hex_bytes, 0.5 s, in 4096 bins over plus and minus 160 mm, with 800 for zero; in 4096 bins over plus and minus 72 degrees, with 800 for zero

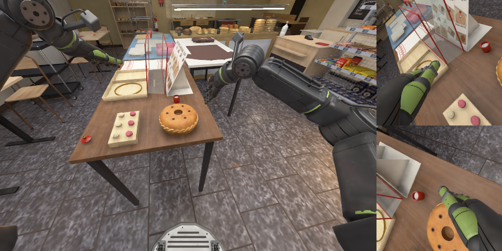R 25 239 480, -91 28 31, 41 75 51, 28, tips 56 104 74, 26 141 101, 5 154 102, -17 145 98, -40 121 88. L -286 197 422, 0 100 0, 0 0 -100, 28, tips 56 -104 74, 27 -140 101, 4 -154 102, -18 -145 97, -39 -121 88. Base. Camera 479, 0 70 71, 100 0 0

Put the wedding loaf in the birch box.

7B18117F77F4807862B40800800800800800800800800800800800800800800800800800800800800800B51800800800800800800800800800800800800800800800800800800
